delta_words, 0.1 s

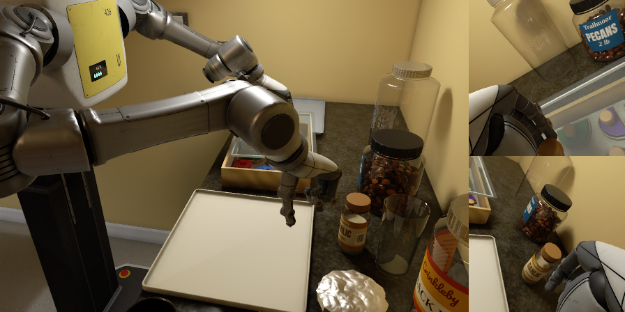R 120 410 546, 0 100 0, 85 0 53, 33, tips 13 16 134, 16 85 135, 7 47 80, -11 43 71. L 115 453 1037, 1 100 1, -100 1 -7, 22, tips 16 -32 134, 25 -71 135, 6 -70 135, -11 -47 60. Base. Camera 573, -1 48 88, 100 1 0

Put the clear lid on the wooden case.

R right 0 tipaway 0 close 1t500500500i500499500m500500500r500500500 L left 13 down 4 near 15 tipaway 0 close 15t499475492i498513496m500513495r500500500 B500500500
